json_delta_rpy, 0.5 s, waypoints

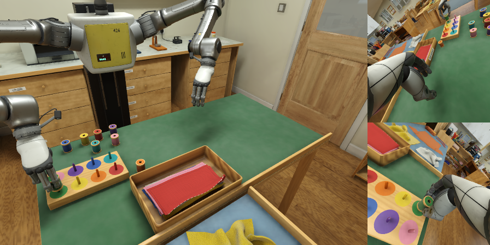R 713 -387 847, 0 0 -100, 100 0 0, 25, tips 15 29 134, 26 72 136, 7 69 135, -11 47 60. L 628 216 937, 0 0 -100, -64 77 0, 50, tips 13 -18 134, 25 -84 135, 7 -83 135, -11 -84 131. Base. Camera 1289 -303 1360, -69 47 -55, 54 84 4

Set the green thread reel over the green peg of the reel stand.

{"right": {"position": {"x": -0.2, "y": -0.1, "z": -12.4}, "grip": 0.09, "thumb": {"thumb_x": -1.0, "thumb_y": 16.0, "thumb_z": -4.1}, "index": {"index_x": -1.7, "index_y": -10.5, "index_z": -3.0}, "middle": {"middle_x": 0.0, "middle_y": -5.0, "middle_z": -1.5}, "ring": {"ring_x": 0.0, "ring_y": 0.1, "ring_z": 0.0}}, "left": {"position": {"x": 0.1, "y": -0.1, "z": -0.2}, "rotation": {"roll": -0.1, "pitch": 0.0, "yaw": 0.0}, "thumb": {"thumb_x": -0.1, "thumb_y": -0.1, "thumb_z": 0.0}, "index": {"index_x": 0.1, "index_y": -0.1, "index_z": -0.1}, "middle": {"middle_x": -0.1, "middle_y": -0.6, "middle_z": 0.0}, "ring": {"ring_x": 0.0, "ring_y": -0.6, "ring_z": 0.5}}, "base": {"forward": -0.1, "left": -0.1, "turn_left": 0.0}}
